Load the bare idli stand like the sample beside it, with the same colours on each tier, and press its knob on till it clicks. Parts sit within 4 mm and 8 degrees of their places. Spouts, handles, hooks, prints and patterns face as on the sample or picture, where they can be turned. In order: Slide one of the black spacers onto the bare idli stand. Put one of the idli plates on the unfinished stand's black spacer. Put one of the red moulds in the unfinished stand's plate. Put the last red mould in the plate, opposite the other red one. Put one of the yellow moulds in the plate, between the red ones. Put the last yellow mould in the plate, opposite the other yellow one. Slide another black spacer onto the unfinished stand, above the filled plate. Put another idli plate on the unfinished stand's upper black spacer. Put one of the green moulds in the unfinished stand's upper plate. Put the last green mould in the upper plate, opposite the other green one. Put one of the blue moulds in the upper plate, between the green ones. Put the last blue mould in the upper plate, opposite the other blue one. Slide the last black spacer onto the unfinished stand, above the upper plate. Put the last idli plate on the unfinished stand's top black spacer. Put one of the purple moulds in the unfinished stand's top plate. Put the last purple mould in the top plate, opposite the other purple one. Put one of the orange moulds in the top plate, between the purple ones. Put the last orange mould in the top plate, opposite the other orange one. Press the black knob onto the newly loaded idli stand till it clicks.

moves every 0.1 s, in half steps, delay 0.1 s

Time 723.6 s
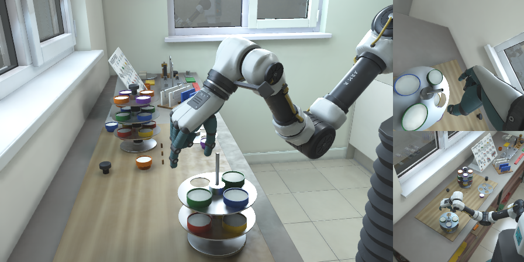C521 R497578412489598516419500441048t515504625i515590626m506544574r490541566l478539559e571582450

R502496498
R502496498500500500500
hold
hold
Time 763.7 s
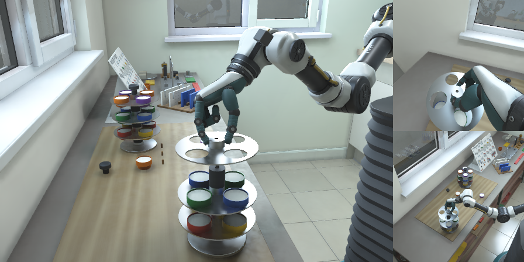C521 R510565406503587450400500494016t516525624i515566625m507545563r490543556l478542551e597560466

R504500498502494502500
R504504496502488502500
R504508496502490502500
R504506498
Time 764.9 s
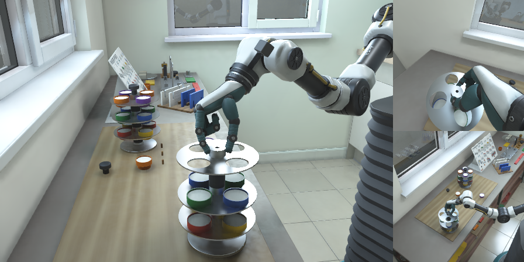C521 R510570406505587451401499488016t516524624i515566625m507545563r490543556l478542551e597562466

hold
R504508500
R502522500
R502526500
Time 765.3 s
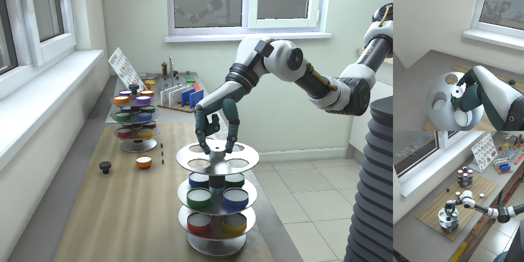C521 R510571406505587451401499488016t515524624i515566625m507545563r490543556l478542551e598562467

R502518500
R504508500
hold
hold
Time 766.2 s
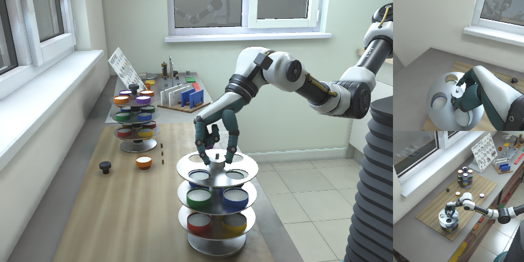C521 R510576406505587451401499488018t515523624i515566625m507545563r490543556l478542551e598564467

R504494500t500491500i500512500m500499503r500499502l500499501
Rt500480500i500522500m500499507r500500504l500498505
R504492500t500485500i500518500m500498507r500499503l500499504
R502490500m499500506r500498506l501498504
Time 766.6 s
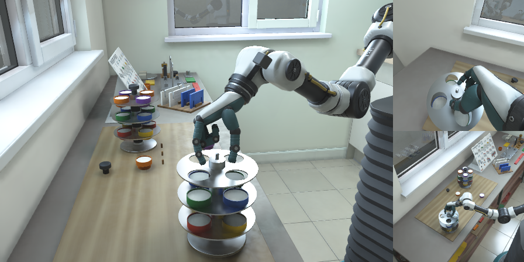C521 R510576406506587451401500488035t515512625i515580626m507544566r490542558l478541552e598564467

R500482506i500502500m499500505l501499504
R498476520500498500500r500499505l501499504
R492476552500496500500m500500502r500500502l500500502
R484482582500494500500t500501500r500500502l500500501
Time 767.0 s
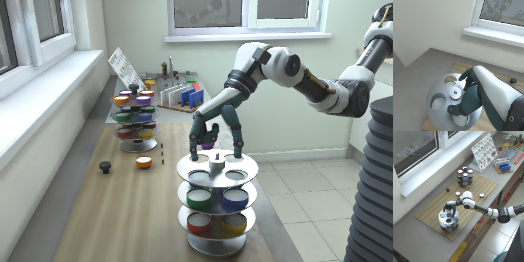C521 R510573407506587451401500488048t515504624i515589626m506543573r490540564l479539558e597563468

R478496600500494500500l500500501
R476510600500494500500
R476534580
R476556552500496500500
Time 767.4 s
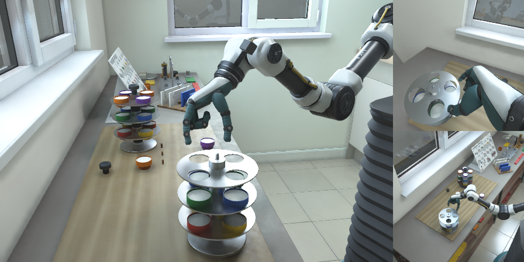C521 R505573426508587451401500484047t515504624i515589626m506543574r490540566l479539560e592569480

R476586524500500500500
R474608510502504500500
R480616500504506500500
R484606498504506502500
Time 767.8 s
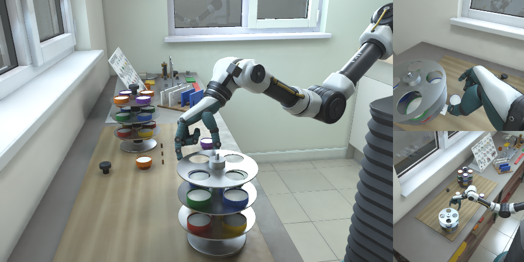C521 R500589433508587452401500484047t515504624i515589626m506543574r490540566l479539560e591574487

R492586496
R498560496502504502500
R502530498
R502510498
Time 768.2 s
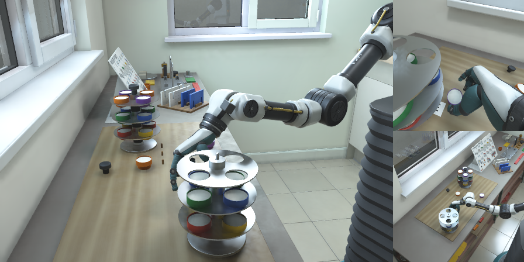C521 R497608433507588453401500487047t515504624i515589626m506543574r490540566l479539560e593575488

hold
hold
hold
R502506500t500505500i500497499
R502518500
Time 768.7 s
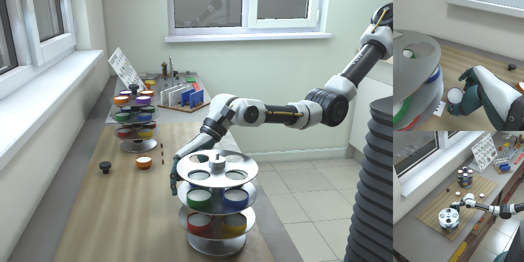C521 R497609432506588453401500487047t515504624i515589626m506543574r490540566l479539560e593575487

R502528500t500505500i500496500
R502526500t500504500i500494500
R504520500t500504500i500494500
R504512500t500504500i500495500
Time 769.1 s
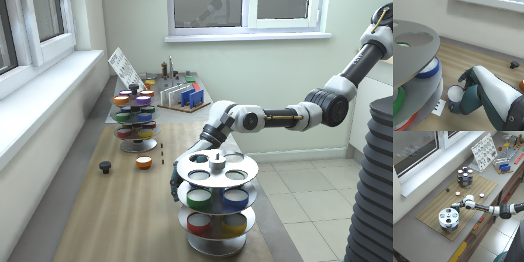C521 R497615432506588453401500487039t515510624i515584625m506543574r490540566l479539560e593576487

Rt500503500i500495500
Rt500503500i500495500
R502496500t500503500i500495500
Rt500499500i501500500
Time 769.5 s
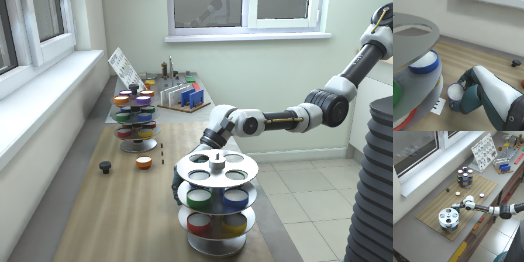C521 R497617432506588453401500487031t515514624i515577625m506543574r490540566l479539560e594576487

Rt501505500i501496500r500500499l500500499
Rt501511499i501490499m500500497r500500497l500500498
R502494500t501515498i501486498l501500497
R502492500m500500497r500500497l501501497
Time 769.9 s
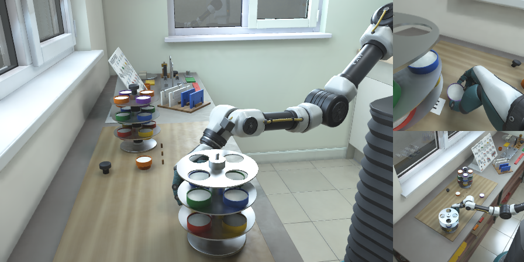C521 R497617432506588453401500487029t515515624i515576625m506543573r490540565l479539559e594576488

R500482502t501515498i501485497m500500497r500500497
R498472506m500500497l501501498
R494450516m500500497r499500497l500500498
R490430522
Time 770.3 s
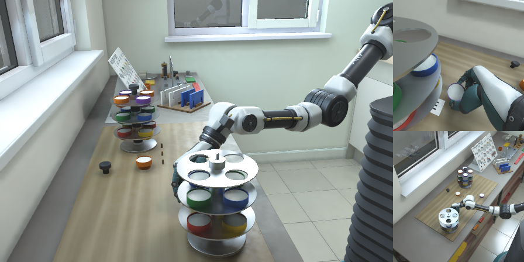C521 R496614433506588453401500487029t515516624i515575625m506543569r491540561l479540555e593576488

R488402520500502500500m500500497r500501497l500500498
R488384512502502500500
R492370502m500500497r500501498l500501498
R496368492
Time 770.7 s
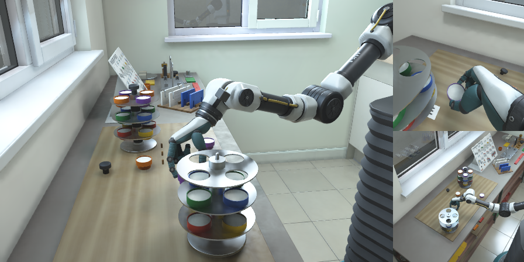C521 R494597437505588454401500488029t515516624i515575625m506543566r490541558l479540553e590573489

R502378482
R506392472m500501499r500501499l500501499
R516420458
R524446444
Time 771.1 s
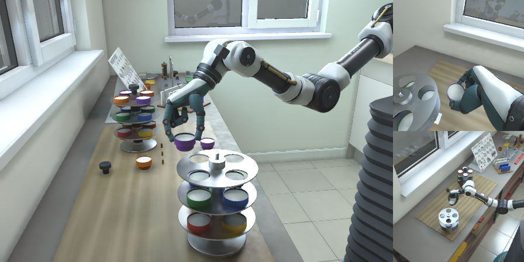C521 R493573434505589454401500488029t515516624i515575625m506544564r490542557l478541551e585563484

R534478430498498500500
R536498426
R532514436
R522516456
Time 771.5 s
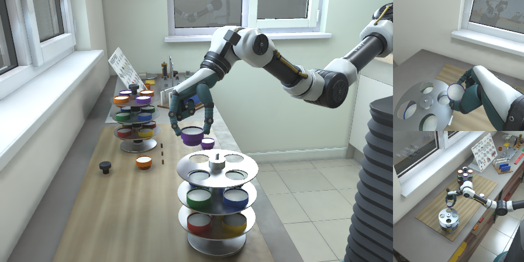C521 R498567421506588453401500488029t515516624i515575625m506544563r490542556l478542551e588559475

R514512480
hold
hold
hold
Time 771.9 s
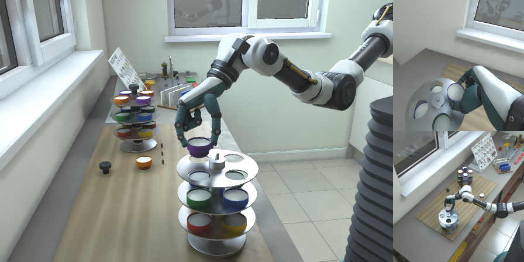C521 R501570415506588453401500488029t515516624i515575625m506544563r490542556l478542551e590559472

R502496498
hold
hold
R504506500
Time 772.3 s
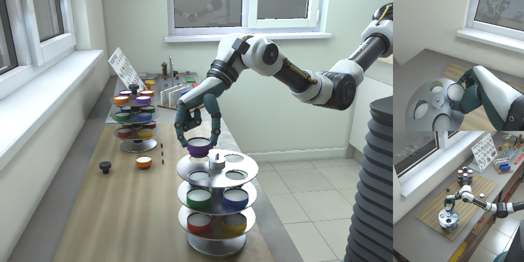C521 R501570415506588453401500488029t515516624i515575625m506544563r490542556l478542551e590559472

R504516500
R502522500
R502518500
R502514500
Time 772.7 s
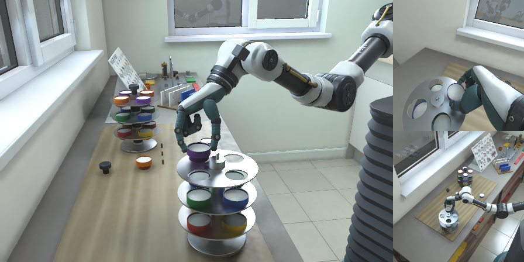C521 R501574415506588453401500488029t515516624i515575625m506544563r490542556l478542551e591560473

R504508500t500515498r499501499
hold
hold
hold
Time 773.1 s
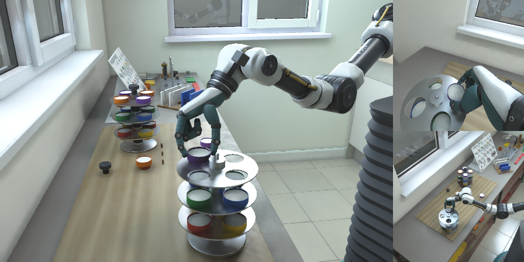C521 R501576415506588453401500488029t514516624i515575625m506544563r490543556l478542551e591562473

hold
Rt501512498i502489498
Rt500504500i500496500
Rt500499500i500501500
Rt500497500i500503500
Rt500495500i500505500
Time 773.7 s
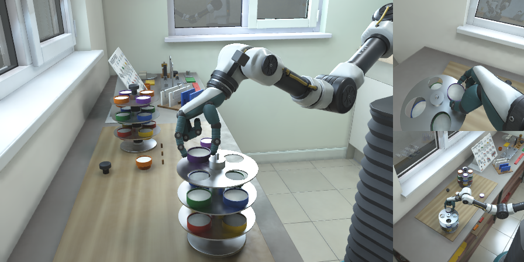C521 R501576415506588453401500488031t514515624i515576625m506544563r490543556l478542551e591562473

Rt501488500i500513500m500499505r500498504l500499504
Rt501491500i500511500m500500506r500499504l500499503
R502498500t501495500i500506500m500500506r500498507l501498506
Rm500500506l501499503
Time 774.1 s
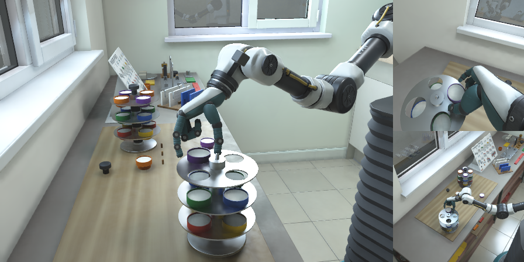C521 R501576415506588453401500488046t515505625i515588626m506544567r490541559l478541554e591562473

Rr500501503l500500503
R504494500m500500503r500500502l500500502
R504492500r500500502
R504490500m500500501
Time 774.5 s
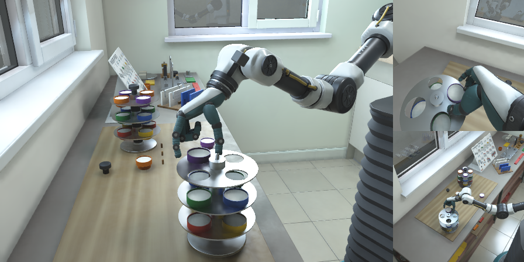C521 R501576415506588453401500488048t515504625i515589626m506544573r490541564l478540558e591562473

R504484506r500500501l501500501
R504478518502500500500
R504480546504502500500
R506486574506504500500
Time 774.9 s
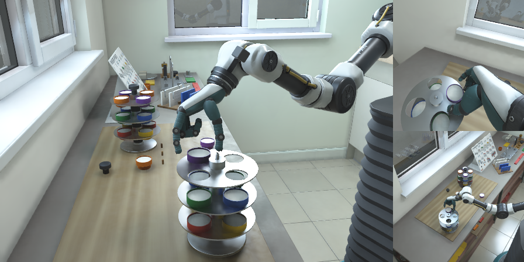C521 R501574417506588454401500488048t515504625i515589626m506544574r490541566l479539559e591561474

R508500602508506500500
R510512616510506500500
R510524620510506500500
R510530622510508502500
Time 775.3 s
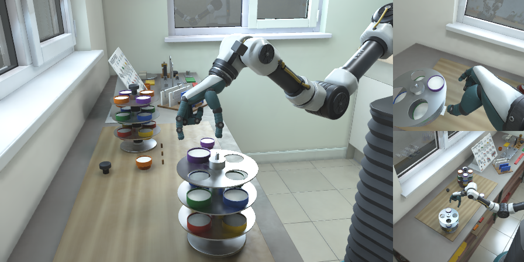C521 R502574436504591458400500491048t515504625i515589626m506544574r490541566l479539559e590569483

R510534618510508500500
R510538618510508500500
R510538618510508500500
R510540618510508500500
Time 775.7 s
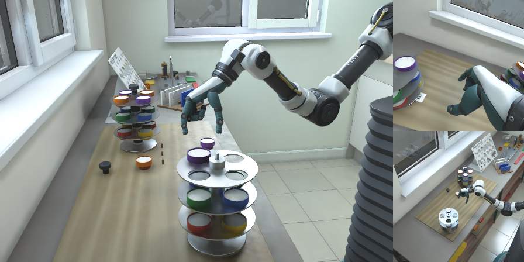C521 R503581460501593464400500497048t515504625i515589626m506544574r490541566l479539559e592580500

R510542618510508500500
R512542616510508500500
R512544616510508500500
R510544616510508500500
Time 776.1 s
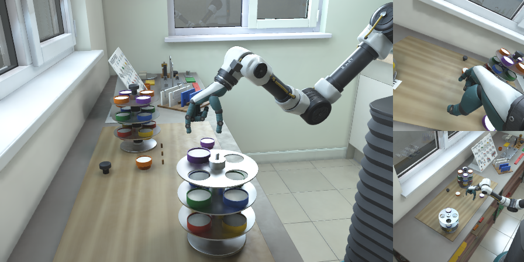C521 R505590484499596470400500503048t515504625i515589626m506544574r490541566l479539559e595585524

R510546616510508498500
R512546612510508498500
R512544602510508500500
R510542590508508500500
